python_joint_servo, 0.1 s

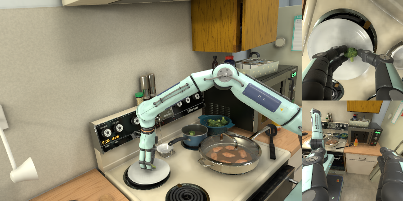R joints 2 4 1 99 17 104 -44, 459 -92 459, -7 94 -35, 100 7 -1, 152, tips 0 -92 177, 15 90 178, -15 90 178. L joints 115 33 -19 72 10 70 52, -305 787 43, -2 7 -100, 85 53 2, 25, tips 0 24 176, 15 -24 178, -15 -24 178. Torso joints 531. Camera -840 7 688, 57 76 -33, 77 -62 -10
right.servo_j([0.035, 0.070, 0.022, 1.732, 0.291, 1.819, -0.769])
right.gripper.move(0.152)
right.move_thumb(0.000, -0.092, 0.177)
right.move_index(0.015, 0.090, 0.178)
right.move_middle(-0.015, 0.090, 0.178)
left.servo_j([2.014, 0.572, -0.339, 1.255, 0.168, 1.228, 0.904])
left.gripper.move(0.025)
left.move_thumb(0.000, 0.024, 0.176)
left.move_index(0.015, -0.024, 0.178)
left.move_middle(-0.015, -0.024, 0.178)
torso.move(0.531)

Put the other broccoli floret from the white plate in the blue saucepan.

left.gripper.move(0.010)
left.move_thumb(0.000, 0.019, 0.175)
left.move_index(0.015, -0.019, 0.177)
left.move_middle(-0.015, -0.021, 0.178)
